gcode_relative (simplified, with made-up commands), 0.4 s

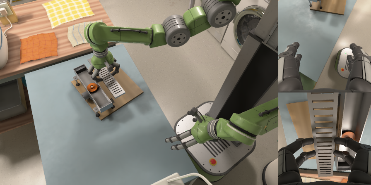R 523 -411 114, 1 -1 -100, 100 -2 1, 46, tips 18 -32 132, 18 30 131, -18 30 131, -18 -31 131. L 432 16 162, 19 -57 -80, -96 -27 -4, 126, tips 18 74 147, 18 -74 147, -18 -74 147, -18 74 147. Base. Camera 761 211 916, -32 -47 -82, -82 57 0

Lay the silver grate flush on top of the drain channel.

T1 G91 G1 X33.2 Y0.4 Z-0.3 A0.9 B-3.2 C0.4 S30.9
